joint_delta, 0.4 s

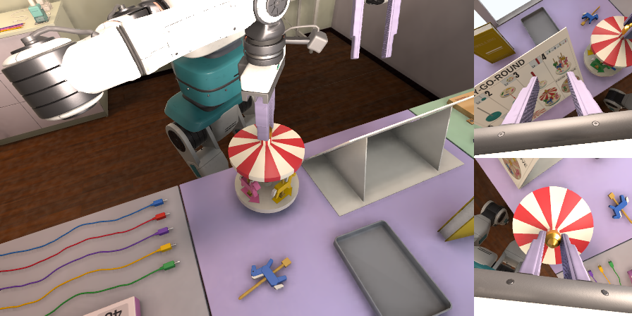R joints 109 47 -91 120 -72 94 49, 365 -172 237, 0 0 -100, 42 -91 0, 27. L joints 78 34 -43 116 -97 100 22, 454 72 331, 34 -43 -84, -79 -62 0, 52. Torso joints 329. Base. Camera 643 -498 629, -51 43 -75, 72 69 -9

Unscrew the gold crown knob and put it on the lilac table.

R460499544500485526016473 L499500500501499499500500 B500500500
